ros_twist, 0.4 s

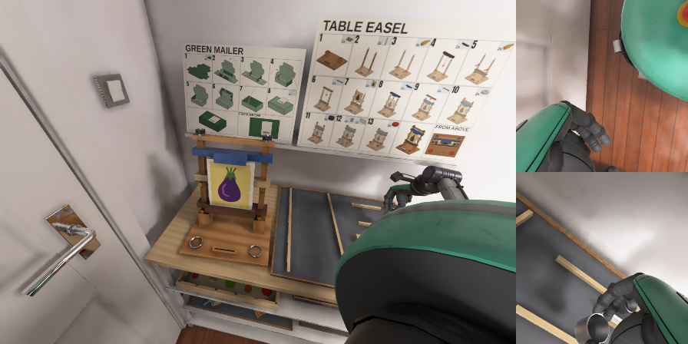R 169 -777 878, -14 12 -98, 66 -72 -19, 29, tips 15 25 124, 24 69 125, 6 69 125, -10 43 56, -22 42 51. L 4 360 399, -68 16 -72, -73 -9 67, 25, tips 15 -27 124, 21 -67 126, 4 -66 125, -12 -68 122, -27 -70 109. Base. Head -36 31. Camera 109 -53 1360, 65 -50 -57, -58 -81 5

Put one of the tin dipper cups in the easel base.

right_twist: {linear: {x: 0.016, y: 0.060, z: 0.009}, angular: {x: 0.09, y: 0.08, z: -0.02}}
right_gripper: {position: 0.014}
right_thumb: {thumb_x: -0.003, thumb_y: -0.001, thumb_z: 0.000}
right_index: {index_x: 0.000, index_y: 0.000, index_z: 0.000}
right_middle: {middle_x: 0.000, middle_y: 0.000, middle_z: 0.000}
right_ring: {ring_x: 0.000, ring_y: 0.000, ring_z: 0.000}
right_little: {little_x: 0.000, little_y: 0.000, little_z: 0.000}
left_twist: {linear: {x: 0.000, y: 0.000, z: 0.000}, angular: {x: 0.00, y: 0.00, z: 0.00}}
left_gripper: {position: 0.025}
left_thumb: {thumb_x: 0.000, thumb_y: 0.000, thumb_z: 0.000}
left_index: {index_x: 0.000, index_y: 0.000, index_z: 0.000}
left_middle: {middle_x: 0.000, middle_y: 0.000, middle_z: 0.000}
left_ring: {ring_x: 0.000, ring_y: 0.000, ring_z: 0.000}
left_little: {little_x: 0.000, little_y: 0.000, little_z: 0.000}
cmd_vel: {linear: {x: 0.000, y: 0.000}, angular: {z: 0.000}}
head: {pan: 0.00, tilt: 0.00}
